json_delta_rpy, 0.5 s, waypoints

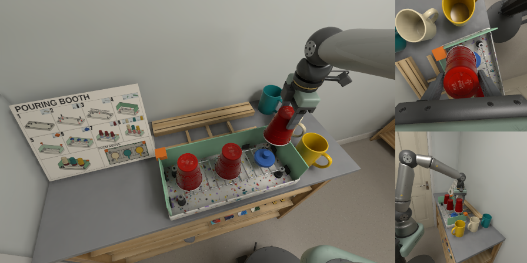R 293 -369 251, 0 -1 -100, -35 94 -1, 64. Base. Camera 412 101 682, 22 -58 -78, -94 -35 -1

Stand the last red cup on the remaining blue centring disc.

{"arm": {"position": {"x": 15.0, "y": 46.0, "z": -42.0}, "rotation": {"roll": 0.5, "pitch": 0.2, "yaw": -0.3}, "grip": 0.57}}
